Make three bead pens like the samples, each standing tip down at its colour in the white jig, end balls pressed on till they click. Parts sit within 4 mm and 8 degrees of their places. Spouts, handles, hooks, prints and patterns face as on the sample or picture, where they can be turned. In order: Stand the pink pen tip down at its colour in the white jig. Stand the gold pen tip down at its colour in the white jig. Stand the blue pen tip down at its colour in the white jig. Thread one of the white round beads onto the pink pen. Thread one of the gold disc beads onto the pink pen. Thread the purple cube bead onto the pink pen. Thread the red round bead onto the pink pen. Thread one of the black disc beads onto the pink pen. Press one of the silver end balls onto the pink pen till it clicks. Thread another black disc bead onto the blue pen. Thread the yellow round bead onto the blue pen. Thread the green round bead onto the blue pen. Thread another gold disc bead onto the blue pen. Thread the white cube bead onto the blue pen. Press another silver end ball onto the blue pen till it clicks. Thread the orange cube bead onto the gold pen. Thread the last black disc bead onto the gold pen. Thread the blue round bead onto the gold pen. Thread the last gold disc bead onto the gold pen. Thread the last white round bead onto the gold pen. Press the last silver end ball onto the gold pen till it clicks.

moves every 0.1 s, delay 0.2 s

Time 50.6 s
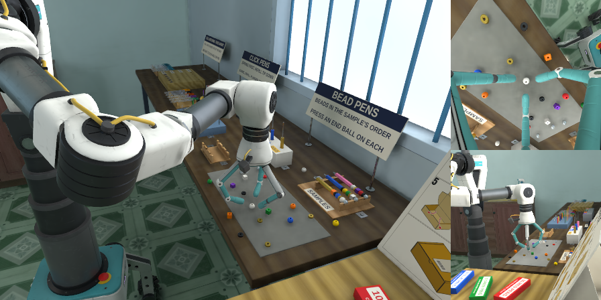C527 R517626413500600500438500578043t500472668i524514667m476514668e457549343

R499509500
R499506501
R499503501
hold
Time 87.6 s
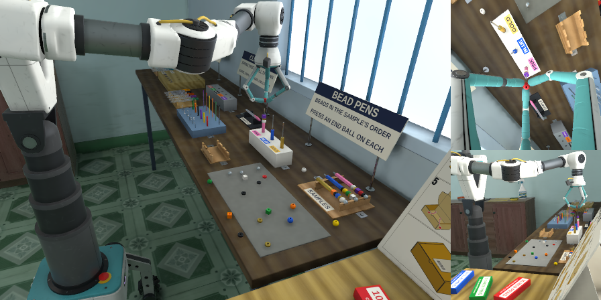C527 R534592506500600500423500563009t500490667i510506667m489506666e480528432

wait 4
R498504501
R498509501
R498514501
R498515501
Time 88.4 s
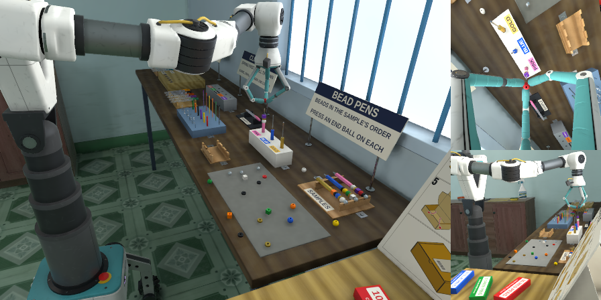C527 R534593506500600500423500563009t500490667i510506667m489506666e479529432

R498516500
R498516500
R499515500
R499514500
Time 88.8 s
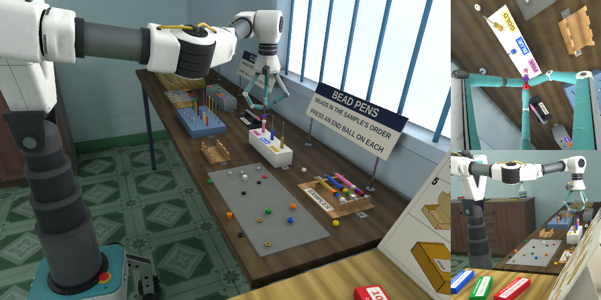C527 R533598506500600500423500563009t500490667i510506667m489506666e479531432

R498509501
R498504501m505498498
hold
hold
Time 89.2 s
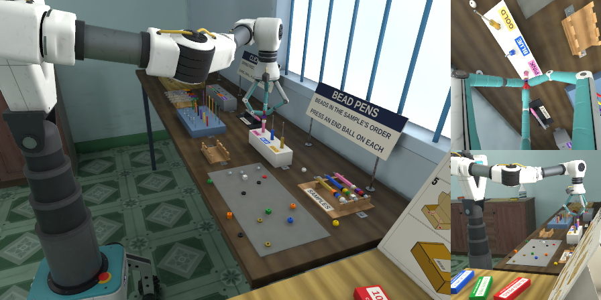C527 R533603506500600500423500563009t500490667i510506667m489506666e478534432

R499500500t500503499i496498498m503498499
Rt500501499i498499499m501499499
Rt500499500i501500500m499500500
Rt500499500i501500500m499501500
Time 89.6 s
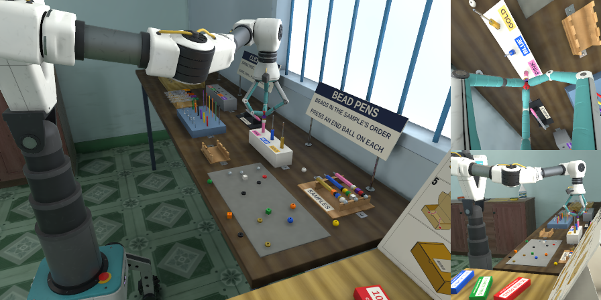C527 R534603506500600500423500563010t500490667i510506667m489506667e478534432

Rt500498500i502501500m499501500
R498498501t500497500i502501500m498501500
R498491501t500494500i505503500m495503500
R498482501t500489500i509505500m491505500
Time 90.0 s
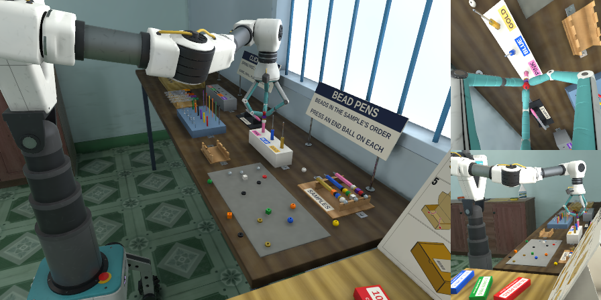C527 R534603506500600500423500563014t500488667i512507667m488507667e478534432

R498466500t500487500i510506500m490506500e504481500
R498456496e506477495
R496462479500499500500e511485474
R493479459500497500500i501501500
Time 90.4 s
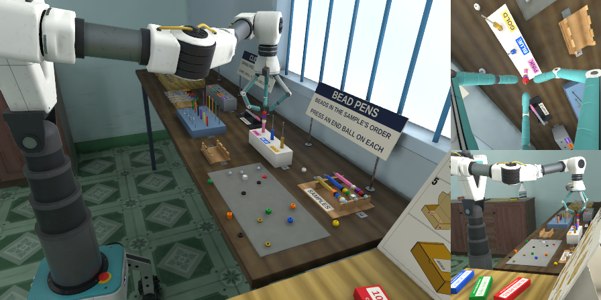C527 R533594506501600500423500563041t500473667i523513667m476514667e480529431

R492503445500496500500
R491520442500496501500
R490531444499496501500
R491534445499496501500
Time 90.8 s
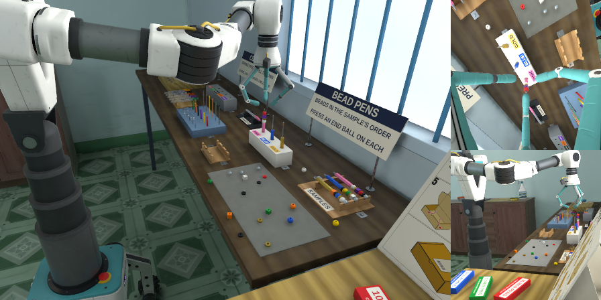C527 R531592490501600500420501560043t500472667i524514667m476514667e483533411

R491535446499495500500
R491536446500496500500
R490536446500496500500
R491536445500496500500
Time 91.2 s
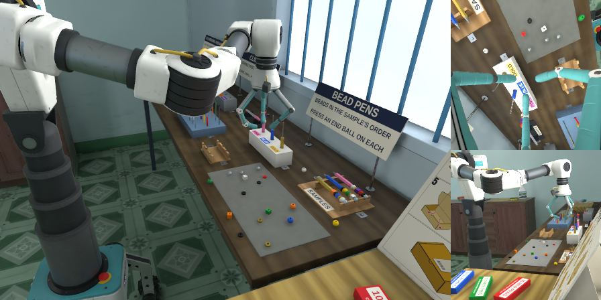C527 R528604471501600500417501556043t500472667i524514667m476514667e481541392

R491535446499496500500
R491534450499496500500
R493529459e486507465
R494524470500498500500
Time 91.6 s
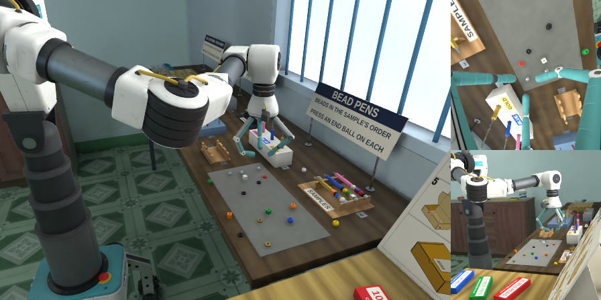C527 R525616454501600500415501553043t500472667i524514667m476514667e477546378

R496517480
R497513488
R498508493
R499505496
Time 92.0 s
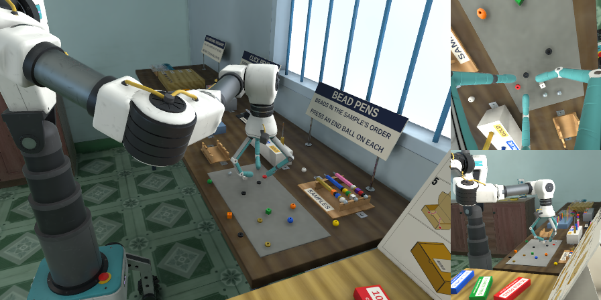C527 R524625443501600500414501550043t500472667i524514667m476514667e472549367

R499502498
hold
hold
hold
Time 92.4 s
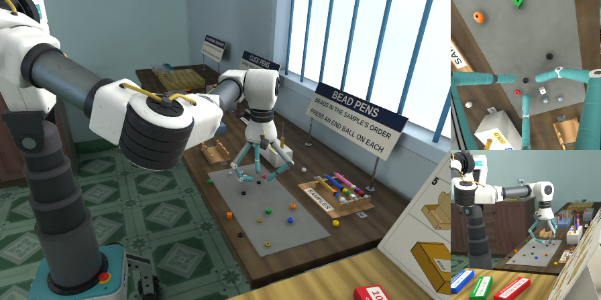C527 R523626442501600500414501551043t500472667i524514667m476514667e471549366

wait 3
R499504501t500504500i496498500m504498500
R500510501
R500513501t500504500i496498500m504498500
R500511501t500504500i496497500m504498500
R499507501t500504500i496497500m504498500
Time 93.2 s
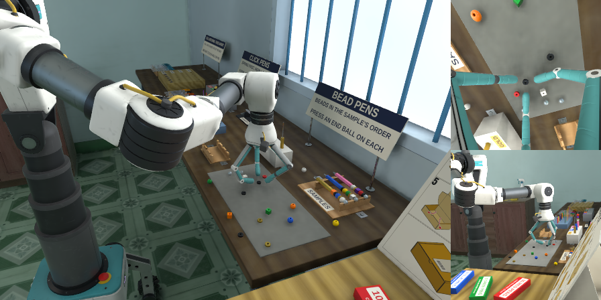C527 R524629442501600500414501551035t500476667i521512667m479512667e471550366

Rt500504500i496498500m504497500
Rt500504501i496498500m504497500
Rt500504501i496498500m504498500
Rt500504501i496498500m504498500
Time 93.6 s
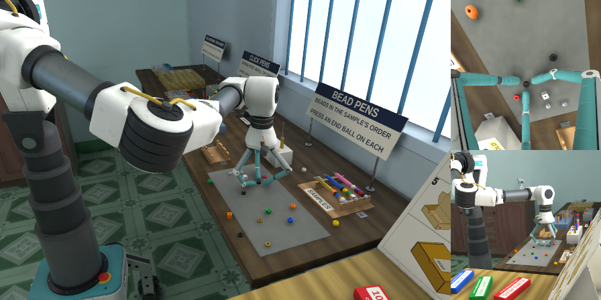C527 R524631442501600500414501551024t500481666i516509667m484509667e470551367

Rt500504501i496498501m504498501
Rt500504501i496498501m504498501
Rt500504501i496497500m504497500
R498501500t500504501i496497500m505497500
